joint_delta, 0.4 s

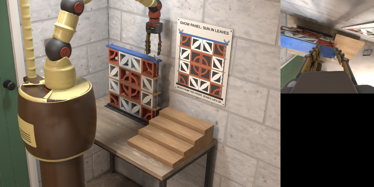R joints -1 25 24 73 0 58 -22, 700 10 487, -1 0 -100, 38 -92 0, 56. Torso joints 410. Base. Camera -917 -1639 1255, 61 67 -41, 74 -67 1

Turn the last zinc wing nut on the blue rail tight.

R526440525565500466474500 B500500500
